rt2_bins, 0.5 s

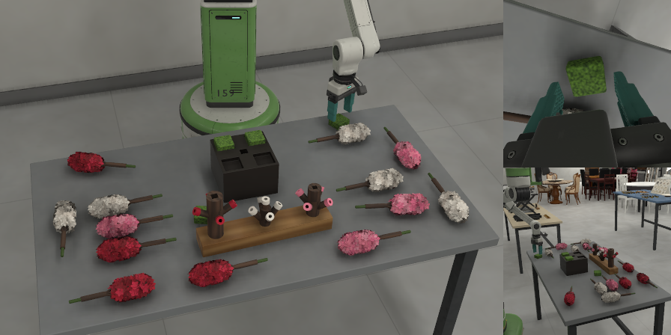R 374 361 751, 0 0 -100, -67 74 0, 66. Base. Camera 2179 43 2005, -77 2 -63, 1 100 1

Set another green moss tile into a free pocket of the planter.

0 128 127 111 128 128 126 126 128 128 128
